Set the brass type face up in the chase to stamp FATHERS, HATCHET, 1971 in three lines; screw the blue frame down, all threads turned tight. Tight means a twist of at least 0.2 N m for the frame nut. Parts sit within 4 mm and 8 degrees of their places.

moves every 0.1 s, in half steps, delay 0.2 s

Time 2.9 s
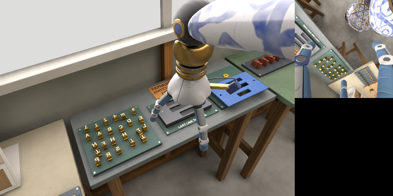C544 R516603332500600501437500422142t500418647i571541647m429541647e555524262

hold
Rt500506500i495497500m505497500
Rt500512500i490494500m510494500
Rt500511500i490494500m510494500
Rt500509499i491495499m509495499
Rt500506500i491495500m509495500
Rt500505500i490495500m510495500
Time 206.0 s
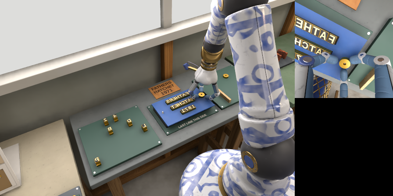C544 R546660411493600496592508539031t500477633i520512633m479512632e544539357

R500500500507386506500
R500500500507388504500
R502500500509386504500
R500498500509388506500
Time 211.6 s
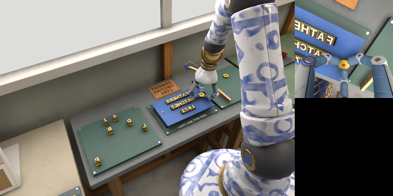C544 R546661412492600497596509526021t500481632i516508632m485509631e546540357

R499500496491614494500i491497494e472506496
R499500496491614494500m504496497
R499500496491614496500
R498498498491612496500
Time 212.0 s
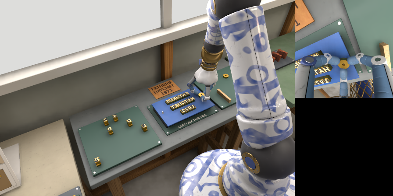C544 R546661411492600496589505455021t500481632i517508632m484509631e539541357

R498498498489614494500
R498498498491606494500
R498500498495568497500
hold
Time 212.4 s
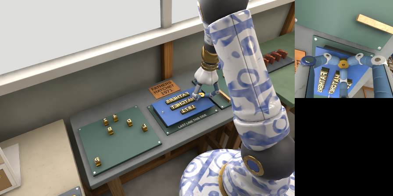C544 R546661411492600496516497401021t500481632i516508631m484508631e532543357

hold
hold
R500496498t500502499i496498498m502499499
R500494498t500501500i499500500m501500500
Rt500499500i501501500m499501500
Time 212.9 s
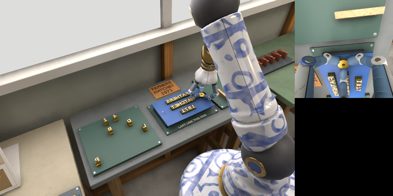C544 R546661411492600496486495401021t500481632i516508631m484508631e529544356

R498496500500490500500t500499499i502501500m498501500
R498498500504452501500t500498499i503501500m497502500
R500500500507414504500i502501500
R502500498509392506500
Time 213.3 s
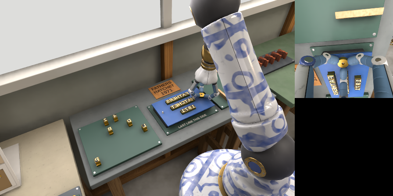C544 R546660411492600496489495401023t500479632i516509631m484508631e530544356

R502500500509386506500i501501500
R500500500509386504500m499501501
R500500500509386504500t500499501i501501501
R500498500509386506500i501501501
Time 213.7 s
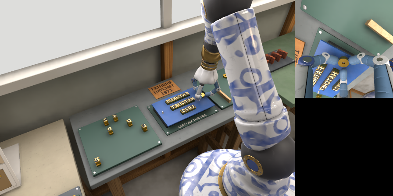C544 R546660411492600496557501418027t500477632i518510631m481510631e536542356

R500498500509386506500i501501501m499501501
R500500500509386506500
R500500500509386506500
R502500500509386506500
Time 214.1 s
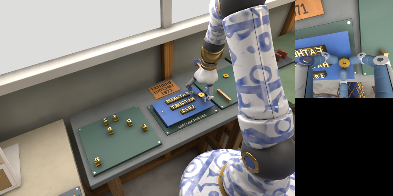C544 R546660411492600496599507487030t500477633i519511632m481511632e542540356

R500500500509386504500
R500500500509386504500
R500498500509386506500
R500498500509386506500
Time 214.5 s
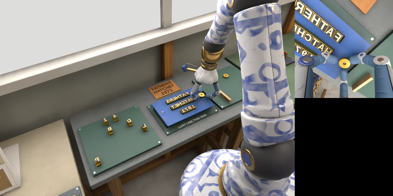C544 R546660411492600496575508565030t500476633i520511633m480511632e549539357

R500500500509386506500
R500500500507388506500
R500500500509386506500
R500500500509386504500
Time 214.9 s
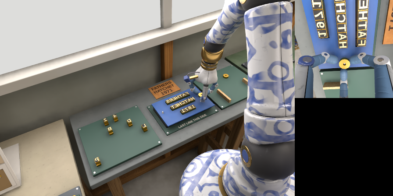C544 R546660411492600497512504599030t500476633i520511633m480511632e555539357

R500500498509386504500
R500500500509386506500
R500500500509386506500
R500498500509386506500
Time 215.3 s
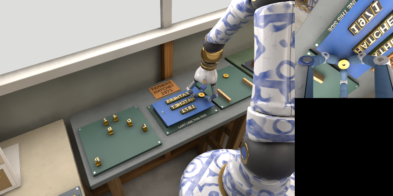C544 R546660411492600496434498575030t500476633i520511633m480511632e561539358

R500500500509386504500
R500500500509386504500
R500500500509388506500
R500500500509386506500e544512505
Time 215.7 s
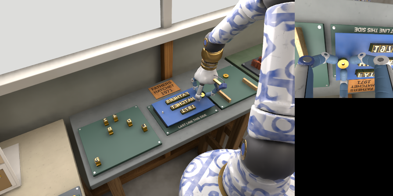C544 R546660411492600496400492501030t500476633i520511633m480511632e567540358

R500500500509386506500
R500498500509386506500
R500500500509386506500
R500502500509386504500
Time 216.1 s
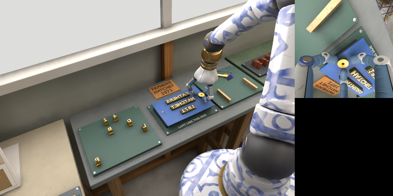C544 R546660411492600496441492420030t500476633i520511633m480511632e576542359

R500506500509394504500e543522507
R500504500505432503500
R502502500502474502500
hold
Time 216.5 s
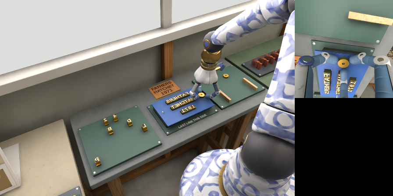C544 R546660411493600496509497400030t500476633i520511633m480511632e584546361

hold
R500498498t500504500i498499500m502499500
R498498498500502500500t500506500i496497500m504498500
hold
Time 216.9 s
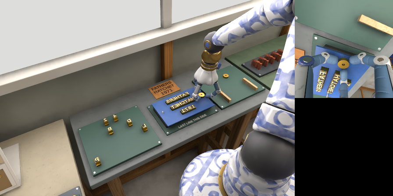C544 R546661411492600496529498404030t500477633i520511633m480511632e586547361

R500500500500502500500t500500499i499500499m501500499
Rt500502498i497499498m502499498
R500500498500510500500t500505496i494496495m505497496
R500500500496546497500t500506496i493495495m507496496
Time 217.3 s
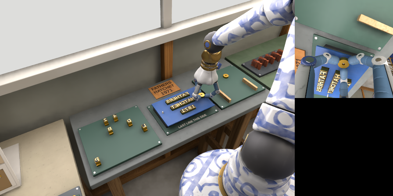C544 R546661411492600496528498404024t500479633i517510632m483510632e586547361

R500498500493586496500i494496496
R500498500491606496500t500507497i493496496m506496497
R500498498491614494500
R500500498491614494500
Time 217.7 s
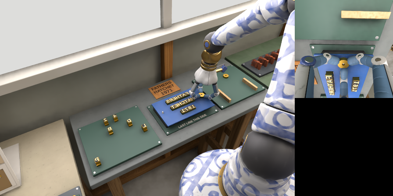C544 R546661411492600496496496400021t500480632i516509631m485509630e582545360

R500500498491614494500
R500500498491614494500
R500500498489612496500
R501500496489614496500
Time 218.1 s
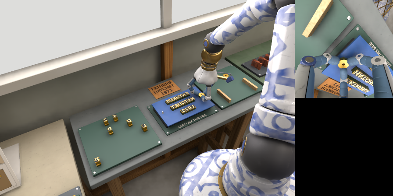C544 R546661411492600497417491445021t500481632i515509631m485508631e574542359

R501500496489614494500
R501502496491614494500
R501502496491616494500i495495497m508496496
R501502496489614496500
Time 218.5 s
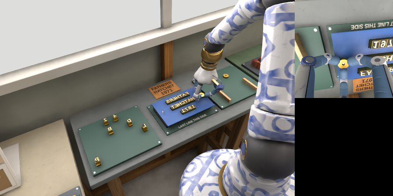C544 R546660412492600496403493525020t500481632i515509631m484509631e566540359

R501502496489612496500
R499502496489614494500
R499502494489614494500e474500499
R499504496491614496500t500505497m507494495
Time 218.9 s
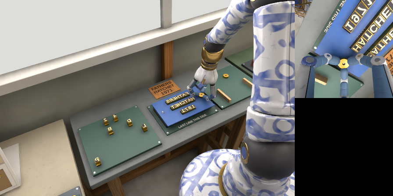C544 R546660412492600497454499589020t500482632i515509632m485510631e560539358

R499504496491614496500
R499504496489614496500
R499504496489612496500
R499504494489612494500
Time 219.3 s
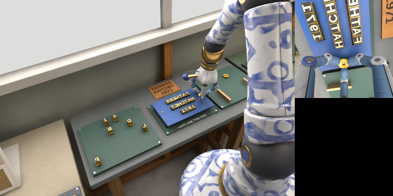C544 R546660412492600497525505597020t500482632i515509632m485510631e554539357

R499504494489614494500
R497504495489616494500
R497504495489616496500
R497504495491614496500
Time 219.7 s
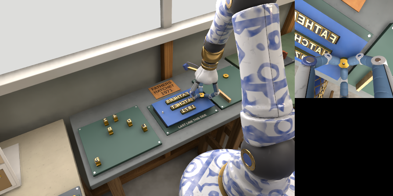C544 R546660412492600497593509536020t500482632i516509631m485509631e547539357

R497504495489614494500i494496497m507494494
R497504495489612494500
R497504495489612496500e471508500
R499504496491614496500
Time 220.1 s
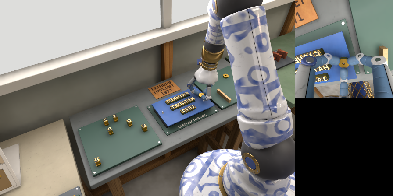C544 R546660411492600497589506454020t500482632i516509631m485509631e540541357

R499504496489614496500
R499504496489614494500
R498504498489606496500i493497497m508494494
R498504498493568496500
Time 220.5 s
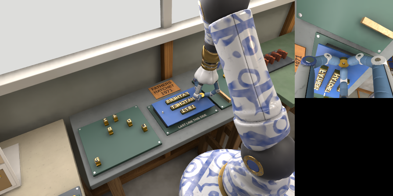C544 R546660411492600497526499403020t500481632i516508631m485508631e534542356

hold
hold
hold
R499500496t500502500i497498499m504497497
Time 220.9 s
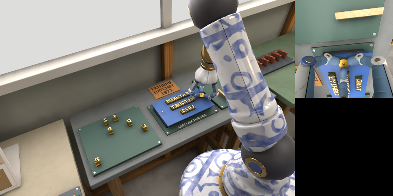C544 R546660411492600497485496401020t500482631i515509632m484508631e529544356

R499498496t500500499i499500500m501500500
Rt500499500i501501500m499501500
R498500498500490500500t500499499i502501500m498502500
R498500498504450503500t500498500i503502500m497502500
R500500500507408504500t500498500i503502500m497502500
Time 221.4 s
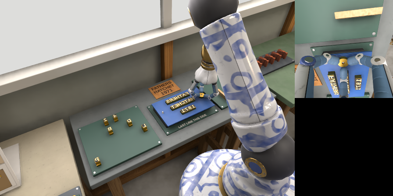C544 R546660411492600496486495401021t500480632i515509632m484508631e529544356

R500500500509388506500t500498500i502501500m498501500
R500500500509382506500i502501500
R500500500509382504500t500499501m499501501
R500500500509384504500m499501501
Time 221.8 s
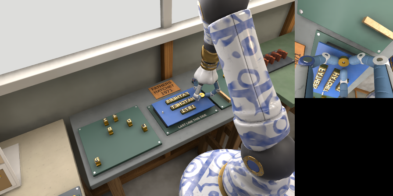C544 R545660411492600496539500408027t500478632i518511632m481510631e533542356

R500500500509382506500
R502500500509382506500m499501501
R500500500509384506500
R500498500509382506500
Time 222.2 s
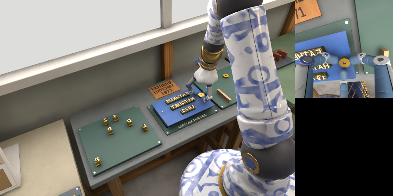C544 R546660411492600496595506470030t500477632i520511632m481511632e540540356

R500498500509382506500
R500500498509382506500i501501501
R500500500509382506500e538496502
R500500500509384506500
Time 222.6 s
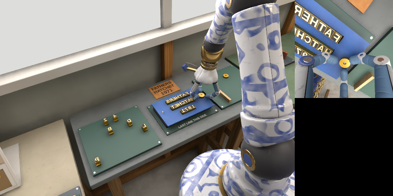C544 R546660411492600496578509562030t500477633i520511632m480512633e547539357

R502500500509382506500
R500500500509382506500
R500500500509384506500
R500500500509384506500
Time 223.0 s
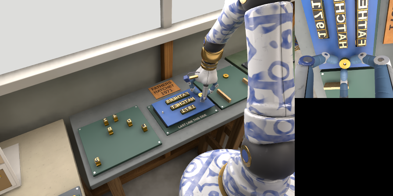C544 R546660411492600496503504600031t500477633i520512633m480512633e554539357

R500500500509384506500
R500498500511382506500
R500498500511382506500
R500500500509382504500
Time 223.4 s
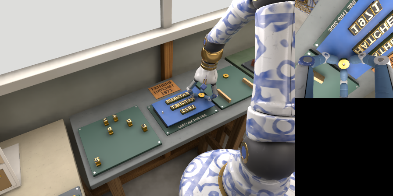C544 R546660411492600496427497568031t500477633i520512633m480512633e561539358

R500504500509384504500
R500506500509390506500
R500504500505430503500
R500502500502474500500
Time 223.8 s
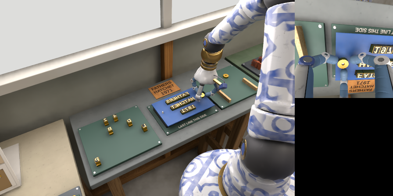C544 R546660411492600496401492488031t500477633i520512633m480512633e567540358

hold
hold
Rt500503500i497498500m502498500
R500500500500502500500t500505500i495497500m504497500
Rm504497500
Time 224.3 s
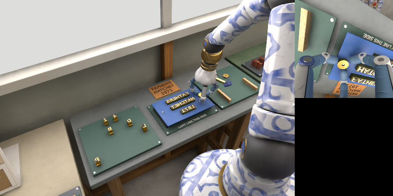C544 R546661411492600496406491468031t500477633i520512633m480512633e570541359

R500500500500502500500t500500499i499499499m501500499
Rt500501498i498498497m503498497
R500500500500510500500t500503497i495497495m506496495
R500498498496548499500t500505497i494497495m507496495
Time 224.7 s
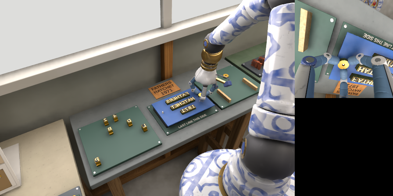C544 R546661411492600496405491469024t500480633i516510633m482510633e570541359

R500498498493588496500t500504498i495498498m506496497
R500498500491610494500i496498499
R500498500491616494500t500505498m507495497
R500500498491618496500i495497498m508495496e474496499
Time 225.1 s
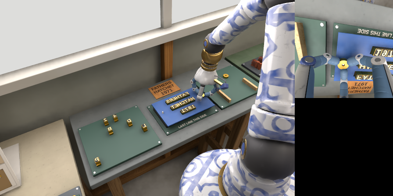C544 R546661411492600496400492502021t500481631i514508630m483510631e567540359

R500500498489618496500i494497497m508494495
R500500498489616494500t500505497
R500500498489618494500i494496496
R501502496491618494500
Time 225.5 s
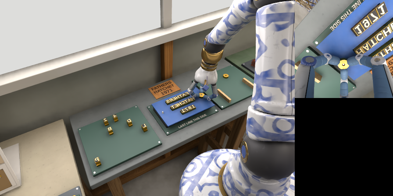C544 R546661411491600496436497577021t500482632i515509631m484510632e561539358

R501502496491618494500
R501502496491618496500
R501502496489618496500
R501502496489618494500m507493495
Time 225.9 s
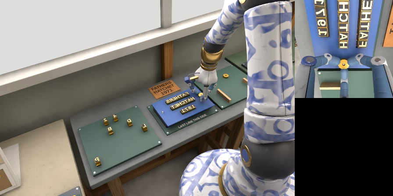C544 R546661412492600497516505599021t500482631i515509631m484510632e553539358

R501502496489618494500
R499502494491616494500i493496497
R499502494491618496500e474504497
R499502494489618496500
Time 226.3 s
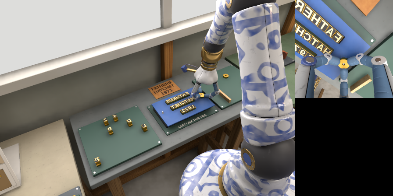C544 R546660412492600496585509551021t500482632i516509630m484510632e547540357

R499502496489618496500
R497502495489616494500
R497502495489618494500
R497504495489618496500
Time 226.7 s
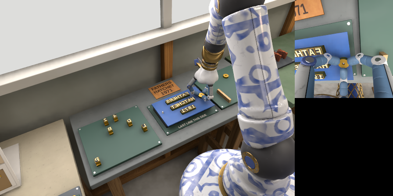C544 R546660412491600496597508478021t500481632i516508631m484509632e541541357

R499504496491616496500
R499502496489618494500
R498502498489610494500
R498504498493570496500
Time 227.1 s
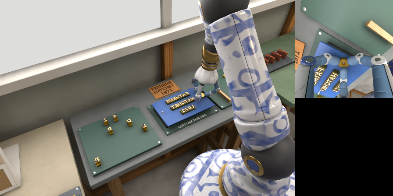C544 R546660411491600497537500407021t500481631i516508631m484508632e533543356

hold
hold
hold
Rt500502499i496498498m504498498
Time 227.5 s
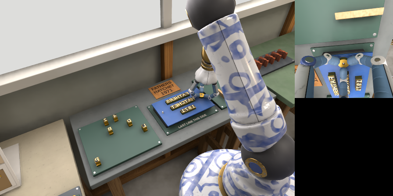C544 R546660411492600497485496401020t500481631i515508631m484508632e527545356

Rt500500501i499500500m501500500
Rt500499500i501500500m499501500
Rt500498500i502501500m498501500
R498502498t500497500i503502500m497502500
Rt500497500i503502500m497502500
R498500498500500500500t500494501i505503500m495503500
Ri504503501m496503501
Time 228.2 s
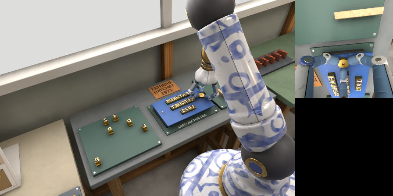C544 R546661411492600496485495401024t500479631i517509631m482509632e527545356

R500500500t500498501
Rt500500501
R500490500
R500472500m500501500
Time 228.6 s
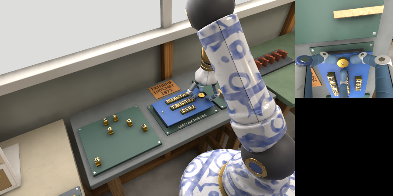C544 R546661411492600496485495401035t500474632i521512632m478512633e527545356

R507466508500482500500
R520474523500454502500
R531486535499424504500
R542490545499400504500
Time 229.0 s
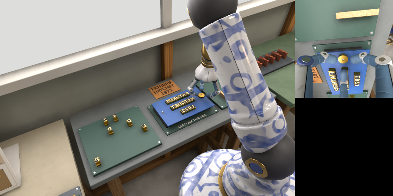C544 R546657411492600496487495401035t500474633i522512632m478513633e528543354

R547492551501388504500
R548496553503384505500
R546500553503384505500
R546500553503384505500
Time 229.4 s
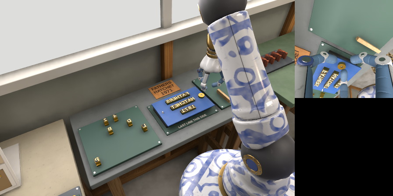C544 R554654420495599491554495416035t500474633i522512632m478513633e536546362

R546500553505384505500
R549500551507384508500
R549500551507382508500
R549504551507382506500
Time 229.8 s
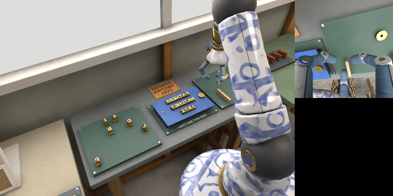C544 R564653431500600490599499485035t500474633i522512632m478513633e545551370

R547510551507384506500
R547518551509384506500
R540524543509400506500
R532524533507422506500
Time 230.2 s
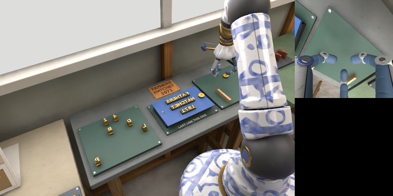C544 R575654442502600495575502566035t500474633i522512632m478513633e556555375

R518516520504452503500
R508506510502480500500
hold
R500500500502500500500
